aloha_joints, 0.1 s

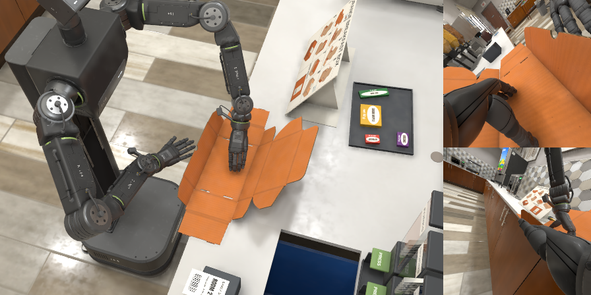R joints 59 50 -116 126 -12 -21 86, 291 -23 906, -12 40 -91, 61 76 25, 23, tips 46 87 62, 22 118 85, 4 129 85, -15 122 82, -33 102 74. L joints 95 15 -146 82 12 17 75, 505 36 903, 1 -3 -100, -14 99 -3, 81, tips 13 11 102, 18 -89 104, 3 -90 105, -11 -90 102, -24 -88 86. Torso joints 839. Base. Camera 789 -849 2323, -20 53 -83, 95 30 -3
[1.657, 0.269, -2.543, 1.429, 0.204, 0.289, 1.316, 1.00, 0.013, 0.011, 0.102, 0.018, -0.089, 0.104, 0.003, -0.090, 0.105, -0.011, -0.090, 0.102, -0.024, -0.088, 0.086, 1.030, 0.879, -2.024, 2.191, -0.203, -0.365, 1.509, 0.29, 0.046, 0.087, 0.062, 0.022, 0.118, 0.085, 0.004, 0.129, 0.085, -0.015, 0.122, 0.082, -0.033, 0.102, 0.074, 0.839, 0.000, 0.000, 0.000]

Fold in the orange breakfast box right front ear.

[1.640, 0.263, -2.546, 1.411, 0.201, 0.299, 1.312, 0.90, 0.010, 0.006, 0.104, 0.018, -0.089, 0.104, 0.006, -0.079, 0.107, -0.011, -0.090, 0.102, -0.024, -0.088, 0.086, 1.034, 0.878, -2.025, 2.189, -0.199, -0.363, 1.509, 0.34, 0.058, 0.074, 0.070, 0.021, 0.113, 0.089, 0.004, 0.124, 0.090, -0.014, 0.120, 0.084, -0.033, 0.103, 0.071, 0.838, 0.000, 0.000, 0.000]
